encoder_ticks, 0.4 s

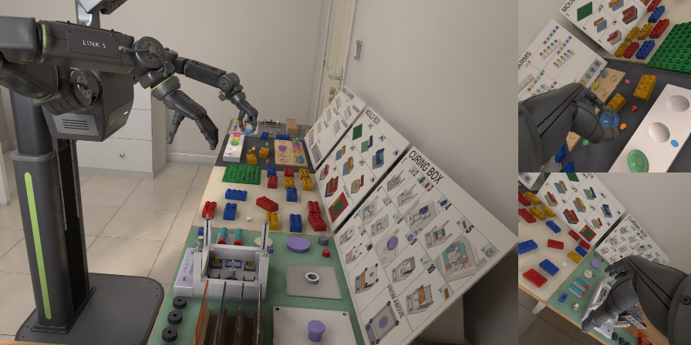R joints 18 116 -5 136 90 -55 49, 397 -312 245, 0 0 -100, 100 0 0, 81, tips 13 -10 103, 18 89 104, 3 90 105, -11 90 102, -24 88 86. L joints 107 82 -117 108 83 -43 10, 501 375 95, 1 1 -100, -95 31 0, 19, tips 13 -17 104, 13 -60 105, 5 -38 53, -8 -35 47, -18 -35 43. Torso joints 636. Base. Camera 545 -1159 515, 1 93 -36, 100 2 8
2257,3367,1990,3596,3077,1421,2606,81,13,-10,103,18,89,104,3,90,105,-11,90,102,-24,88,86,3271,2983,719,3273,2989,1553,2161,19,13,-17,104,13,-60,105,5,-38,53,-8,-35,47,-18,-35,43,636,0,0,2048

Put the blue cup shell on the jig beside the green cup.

2254,3367,1992,3595,3076,1421,2607,81,13,-10,103,18,89,104,3,90,105,-11,90,102,-24,88,86,3238,3051,708,3421,2853,1557,2289,4,13,-26,102,14,-52,103,5,-37,53,-8,-35,47,-18,-34,43,636,0,0,2048
